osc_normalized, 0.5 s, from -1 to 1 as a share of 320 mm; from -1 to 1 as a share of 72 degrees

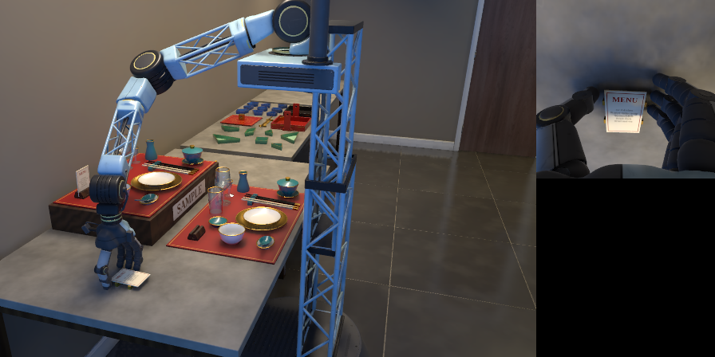R 466 505 23, 0 -1 -100, -4 -100 1, 86, tips 0 -56 176, 30 51 178, 0 53 178, -30 52 178. Base. Camera -301 1575 826, 25 -90 -37, -96 -27 2

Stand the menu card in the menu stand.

[0.000, 0.001, 0.008, 0.000, 0.000, 0.000, -0.06, 0.000, -0.002, 0.000, 0.000, 0.007, 0.000, 0.000, 0.000, 0.000, 0.000, 0.005, 0.000, 0.000, 0.000, 0.000]
